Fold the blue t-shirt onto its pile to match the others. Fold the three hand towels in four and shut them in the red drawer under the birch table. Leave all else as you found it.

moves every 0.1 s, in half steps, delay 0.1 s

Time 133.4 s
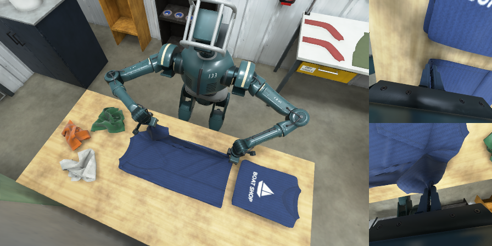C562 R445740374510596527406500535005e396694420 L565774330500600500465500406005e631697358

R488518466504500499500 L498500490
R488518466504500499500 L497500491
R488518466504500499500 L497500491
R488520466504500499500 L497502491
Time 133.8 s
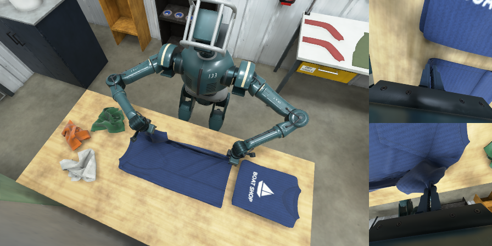C562 R442743367511595530406500535005e399696415 L564774328500600500465500406005e630697357

R488520468504500499500 L497502492
R488520468504500499500 L497502492
R487520469504500501500 L497500492
R487520469504500501500 L497500492501500502500
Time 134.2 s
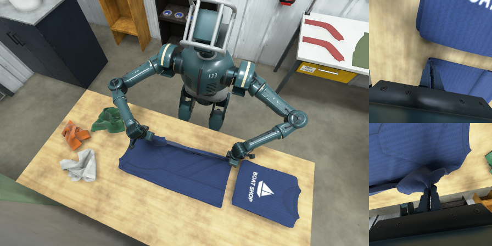C562 R440747360513594533406500535005e402697410 L564774326500600500465500406005e629697356

R488520468 L497500492
R488522468502498499500 L497502492
R487522471 L497502492
R487524471 L497502492
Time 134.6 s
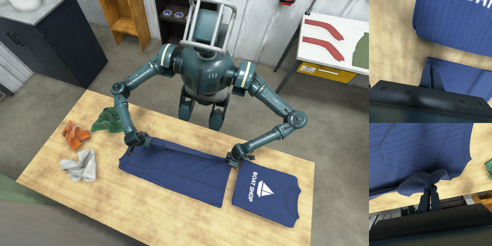C562 R437752353513593536406500534005e406699404 L563774325499600500465500406005e628697355

R489524470500500500500 L497502492
R489524470 L497504492
R488526468 L497506492
R487526471501500502500 L497506492
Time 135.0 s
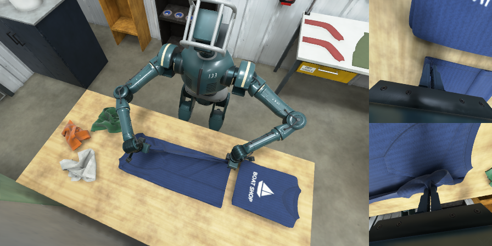C562 R435757347514592536406500534005e411701399 L562775323499600500465500406005e627698354

R487526471 L499506492e494496494
R489528470 L500506494
R490528472500500500500 L498506494
R488528472502500499500 L496506495
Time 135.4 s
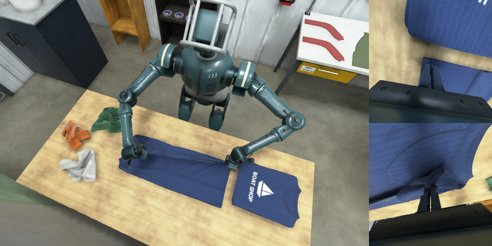C562 R433763340513592537406500534005e417703394 L562776321499600500465500406005e626697353

R488530472 L498506494
R489528476 L498506494
R491522480 L499506496
R492516484501500502500 L499504496
